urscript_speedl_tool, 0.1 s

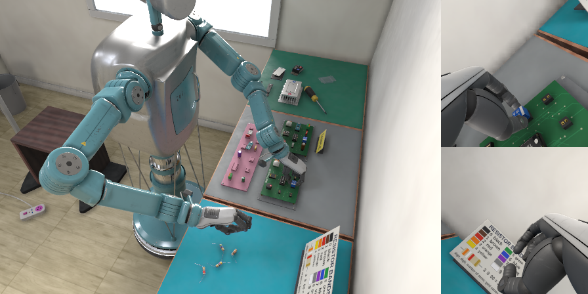R 58 859 503, 61 79 -10, 78 -61 -13, 10, tips 17 29 107, 18 65 108, 6 43 74. L 268 997 789, 6 100 -2, -94 6 33, 1, tips 15 -36 123, 17 -61 125, 7 -45 62. Base. Camera 1020, 0 72 70, 100 0 0

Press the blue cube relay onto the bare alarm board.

speedl(in_tool([0.000, 0.000, 0.000, 0.00, 0.00, 0.00]), a=5) # right
rq_move(228) # right
set_thumb([0.000, 0.000, 0.000]) # right
set_index([0.000, 0.000, 0.000]) # right
set_middle([0.000, 0.000, 0.000]) # right
speedl(in_tool([-0.001, 0.001, 0.005, 0.00, 0.00, 0.00]), a=5) # left
rq_move(252) # left
set_thumb([-0.004, 0.045, 0.010]) # left
set_index([-0.003, -0.048, 0.012]) # left
set_middle([0.000, 0.000, 0.000]) # left
set_base([0.000, 0.000, 0.00])
